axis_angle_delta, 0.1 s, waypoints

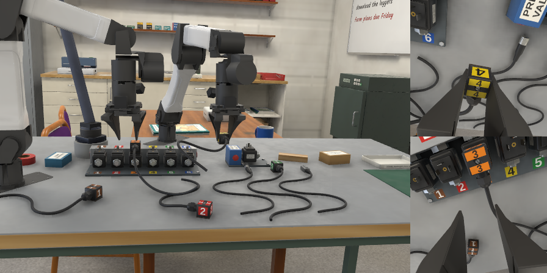R 227 -73 108, 1 1 -100, 83 56 1, 41. L 410 99 105, 6 -3 -100, 75 66 2, 27. Camera 904 -769 331, -52 82 -22, 84 54 4

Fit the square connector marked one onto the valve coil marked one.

right position: 3.6 -9.7 -1.3; rotation: 0.00 0.01 -1.00 14.7; gripper: 3.8
left position: -0.1 -0.1 0.0; rotation: -0.28 0.10 -0.95 0.1; gripper: 1.7
